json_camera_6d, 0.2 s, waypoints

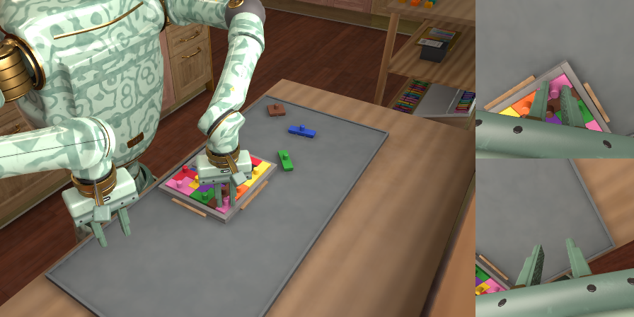R -228 139 761, 3 78 62, -83 37 -42, 34. L -27 94 928, 2 78 63, -99 11 -11, 18. Base. Camera 1491, -3 -78 -62
{"right": {"position": [-0.228, 0.139, 0.761], "rotation": [0.563, 0.502, -0.656, -0.826, 0.371, -0.425], "gripper": 0.034}, "left": {"position": [-0.027, 0.094, 0.928], "rotation": [0.154, 0.617, -0.772, -0.988, 0.114, -0.106], "gripper": 0.018}, "base": [0.000, 0.000, 0.000]}

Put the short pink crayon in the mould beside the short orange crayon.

{"right": {"position": [-0.228, 0.139, 0.761], "rotation": [0.563, 0.502, -0.656, -0.826, 0.371, -0.425], "gripper": 0.034}, "left": {"position": [-0.025, 0.076, 0.916], "rotation": [0.149, 0.617, -0.772, -0.989, 0.111, -0.103], "gripper": 0.018}, "base": [0.000, 0.000, 0.000]}
